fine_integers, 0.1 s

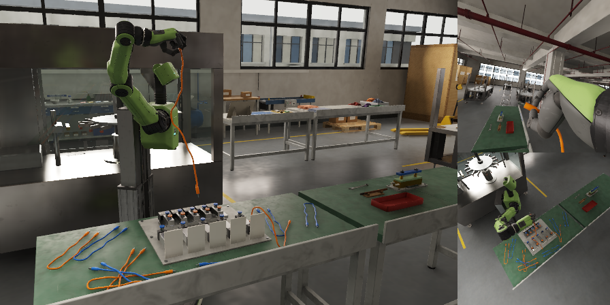R 310 -487 1665, 47 60 -65, 78 6 62, 0, tips 18 35 107, 19 55 109, 7 45 62, -10 44 55. Base. Camera 711 -1906 1629, -14 96 -24, 99 15 1
31027,-48721,166487,16958,22700,13056,0,1765,3548,10673,1902,5522,10878,669,4514,6240,-1002,4383,5511,0,0,0

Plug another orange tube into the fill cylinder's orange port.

33380,-48732,164854,17085,22856,13124,0,1935,5052,9866,2163,4048,9872,670,4511,6203,-1000,4399,5449,6,0,6
